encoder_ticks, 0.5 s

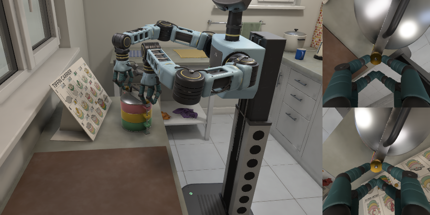R joints 104 20 -103 73 105 -86 -2, 545 -81 172, 0 0 -100, 60 80 0, 18, tips 18 -17 130, 19 17 131, -19 6 127, -19 -4 127. L joints 90 39 -81 113 -87 98 -53, 414 104 173, 0 0 -100, -60 -80 0, 18, tips 18 16 131, 19 -18 131, -19 -5 127, -19 5 127. Torso joints 709. Base. Camera 441 1114 636, -7 -90 -44, -100 6 2
3232,2272,881,2883,3240,1067,2029,18,18,-17,130,19,17,131,-19,6,127,-19,-4,127,3071,2491,1124,3332,1061,3162,1448,18,18,16,131,19,-18,131,-19,-5,127,-19,5,127,709,0,0,2048

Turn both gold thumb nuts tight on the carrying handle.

3221,2262,896,2867,3230,1057,1895,26,18,-22,131,19,22,131,-19,10,128,-19,-8,127,3071,2486,1123,3333,1062,3162,1589,26,18,21,131,19,-22,131,-19,-10,128,-19,9,127,709,0,0,2048
